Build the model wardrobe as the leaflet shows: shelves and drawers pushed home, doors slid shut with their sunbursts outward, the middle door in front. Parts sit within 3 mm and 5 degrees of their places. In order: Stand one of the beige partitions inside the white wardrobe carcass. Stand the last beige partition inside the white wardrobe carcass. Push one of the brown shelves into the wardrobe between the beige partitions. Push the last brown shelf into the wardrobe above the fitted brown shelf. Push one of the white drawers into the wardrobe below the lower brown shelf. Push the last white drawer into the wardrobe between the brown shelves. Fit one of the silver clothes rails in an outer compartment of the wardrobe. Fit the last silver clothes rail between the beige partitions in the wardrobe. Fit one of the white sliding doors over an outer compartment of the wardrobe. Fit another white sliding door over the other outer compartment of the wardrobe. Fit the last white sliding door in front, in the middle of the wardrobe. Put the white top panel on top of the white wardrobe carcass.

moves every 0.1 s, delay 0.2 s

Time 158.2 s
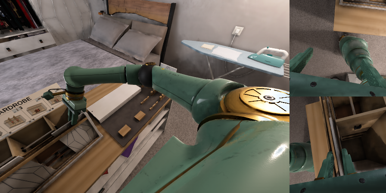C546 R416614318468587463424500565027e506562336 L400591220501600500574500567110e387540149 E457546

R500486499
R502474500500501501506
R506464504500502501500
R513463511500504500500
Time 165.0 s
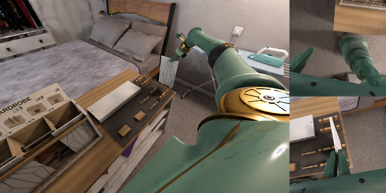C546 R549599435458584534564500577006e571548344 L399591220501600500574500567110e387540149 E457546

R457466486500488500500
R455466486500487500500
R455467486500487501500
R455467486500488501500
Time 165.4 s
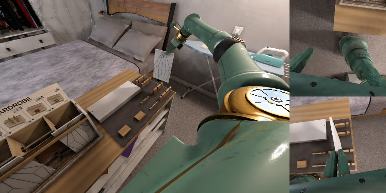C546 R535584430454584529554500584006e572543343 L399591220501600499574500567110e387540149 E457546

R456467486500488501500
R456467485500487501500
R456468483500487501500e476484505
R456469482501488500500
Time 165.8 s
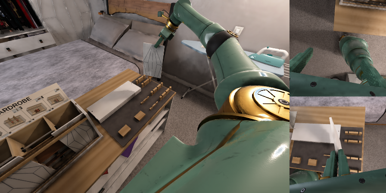C546 R516570425450584520537500593006e565539346 L400591220501600499574500567110e387540149 E457546

R457472479501488500500
R456474476500487500500
R456477473500487501500
R456480471500487501500
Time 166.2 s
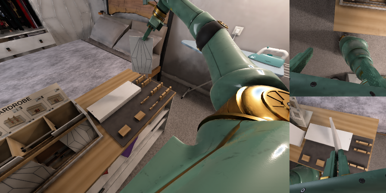C546 R497558417447584511520500598006e554533348 L400591220501600499574500567110e387540149 E457546

R458483467500488501500
R459485465500488500500
R460489463500488500500
R460492461500488500500e486497498
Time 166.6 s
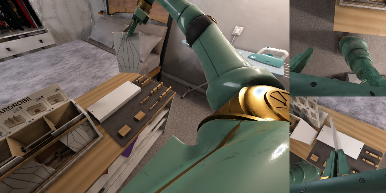C546 R478549405446584501501500600006e545530348 L400591220501600499574500567110e387540149 E457546

R462495459500488501500e489497499
R464497457500488501500
R465498457499489500500
R465499457499489500500
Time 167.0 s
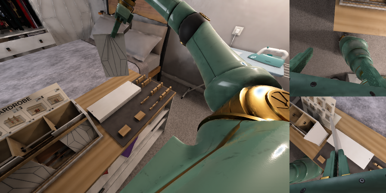C546 R461546389446584491483499599006e539528348 L400591220501600499574500567110e387540149 E457546

R464500457500489500500
R465500458500489501500
R465499457500489501500
R466498457500489500500
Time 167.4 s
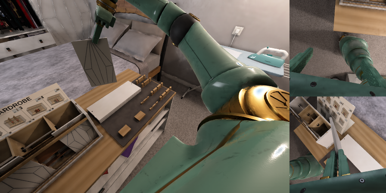C546 R446546371449584482467500594006e531529347 L400591220501600499574500567110e387540149 E457546

R465499457500489500500
R465499457500489501500
R466499458500490501500e469496488
R468499461500490500500e468495485
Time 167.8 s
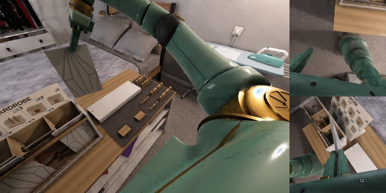C546 R430546353452584474452500588006e519529344 L400591220501600499574500567110e387540149 E457546

R475498468500492500500e474495485
R482499477500495500500
R491499488500497501500
hold
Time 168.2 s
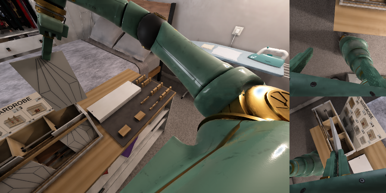C546 R417546336456584468440500580006e506527338 L400591220501600499574500567110e387540149 E457546

hold
hold
hold
hold
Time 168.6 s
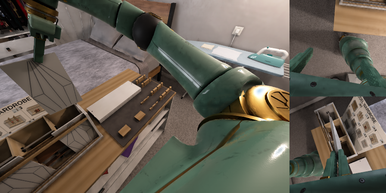C546 R414546333457584466438499578006e503526337 L400591220501600500574500567110e387540149 E457546

hold
R502499500
hold
hold
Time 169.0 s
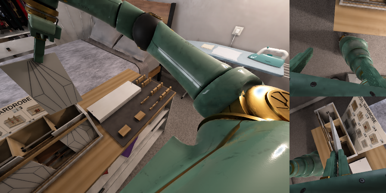C546 R414546333457584466438499578006e503527337 L400591220501600500574500567110e387540149 E457546

R500499499
hold
B498502504
B490506516
B480512531
